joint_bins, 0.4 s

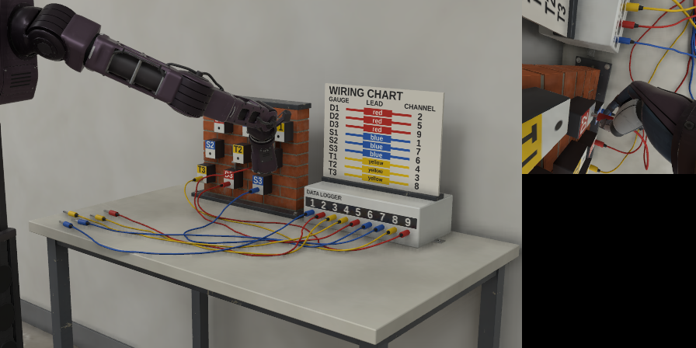R joints 38 57 -44 54 91 -48 116, 568 -442 146, 77 52 -36, -17 -39 -91, 2, tips 11 28 104, 13 48 106, 6 37 53, -9 36 47, -18 35 42. Torso joints 817. Base. Camera -1294 -1157 561, 91 35 -22, 36 -93 0

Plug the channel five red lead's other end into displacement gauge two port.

126 130 128 132 128 129 131 37 127 117 130 127 140 129 128 127 131 128 128 131 128 128 130 128 128 128 128
